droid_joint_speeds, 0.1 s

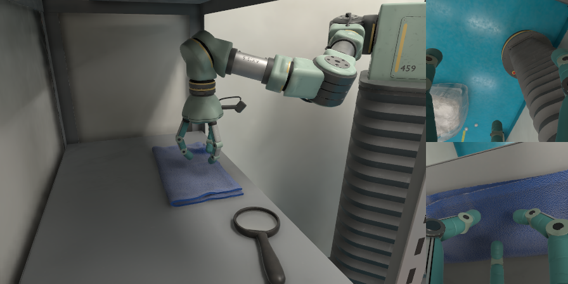R joints 74 -4 72 82 59 130 57, 496 -474 1000, -5 -2 -100, 100 5 -5, 49, tips 0 -33 147, 28 16 147, -28 16 147. L joints 112 36 -96 116 -106 108 -45, 418 142 1152, 0 0 -100, 0 -100 0, 142, tips 0 82 147, 71 -41 147, -71 -41 147. Torso joints 448. Camera 1093 -154 1275, -84 -42 -34, -44 90 0

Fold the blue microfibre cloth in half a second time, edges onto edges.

[0.07, -0.06, -0.12, -0.63, 0.14, -0.13, -0.19, 0.65, 0.000, 0.000, 0.000, 0.000, 0.000, 0.000, 0.000, 0.000, 0.000, 0.00, 0.00, 0.00, 0.00, 0.00, 0.00, 0.00, 0.00, 0.000, 0.000, 0.000, 0.000, 0.000, 0.000, 0.000, 0.000, 0.000, 0.000]
